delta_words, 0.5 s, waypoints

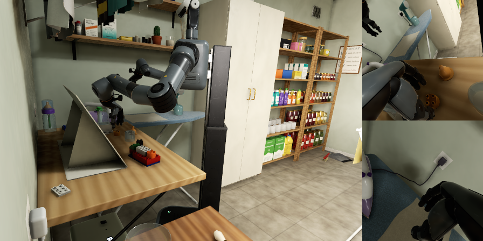R -354 164 1559, -1 100 0, -67 0 74, 43, tips 17 17 123, 26 76 125, 6 76 125, -13 40 66. L -323 284 1062, 0 100 0, -16 0 -99, 49, tips 17 -14 124, 26 -79 125, 6 -79 125, -13 -40 66. Base. Camera 347, 1 23 97, 100 -5 0

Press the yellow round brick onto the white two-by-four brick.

R right 1 up 1 near 1 open 1t500499500i500500500m500500500r500500500 L left 2 down 11 away 5 ccw 1 open 1t500500500i500500500r500500500 B500500500
